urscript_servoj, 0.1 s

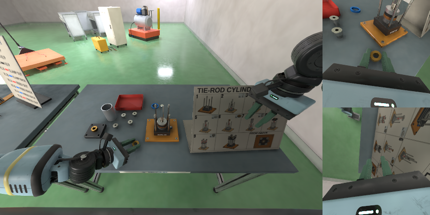R joints 120 65 -75 120 100 -104 121, 417 -310 220, 1 1 -100, 90 43 1, 26. L joints 94 60 -112 132 -17 -34 -95, 430 126 20, 63 -62 -48, -70 -71 0, 31. Torso joints 414. Base. Head 0 45. Camera 191 0 503, 71 0 -71, 0 -100 0
servoj([2.0870, 1.1328, -1.3163, 2.0905, 1.7535, -1.8192, 2.1115]) # right
rq_move(194) # right
servoj([1.6460, 1.0527, -1.9571, 2.3033, -0.3014, -0.5901, -1.6525]) # left
rq_move(183) # left
set_torso([0.414])
set_base([0.000, 0.000, 0.0000])
set_head([0.0045, 0.7860])

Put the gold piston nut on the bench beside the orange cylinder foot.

servoj([1.6391, 1.0510, -1.9551, 2.2987, -0.3087, -0.5888, -1.6493]) # left
rq_move(202) # left
set_base([0.000, 0.000, -0.0001])
